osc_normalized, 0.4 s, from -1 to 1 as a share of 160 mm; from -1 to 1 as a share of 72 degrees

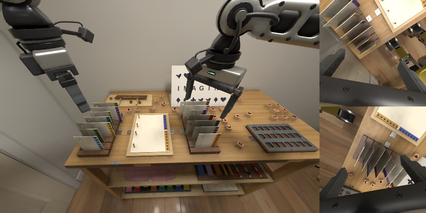R 377 -151 221, 0 0 -100, 75 66 0, 110. L 370 212 262, -1 0 -100, -75 -66 1, 110. Base. Head -2 40. Camera 125 -3 430, 76 -3 -65, -3 -100 0

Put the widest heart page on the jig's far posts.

[0.115, -0.066, -0.010, -0.005, 0.003, -0.231, -1.00, 0.149, 0.105, -0.116, 0.000, -0.004, -0.227, -1.00, 0.000, 0.000, 0.000, 0.000, 0.000]
